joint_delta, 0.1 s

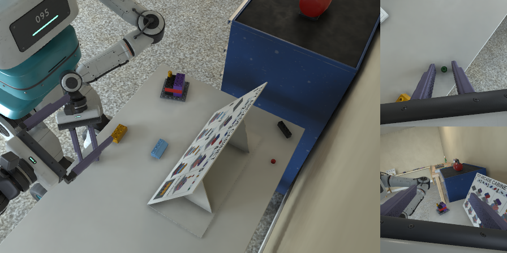R joints 32 49 -2 97 -49 81 -32, 456 -199 1127, 11 99 -7, 92 -13 -37, 128. L joints 73 1 -108 112 -148 71 80, 340 -149 777, 40 -40 -82, -71 -71 0, 39. Torso joints 321. Base. Camera 893 -520 1824, -26 51 -82, 86 50 4

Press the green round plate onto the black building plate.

L500500500500500500500461
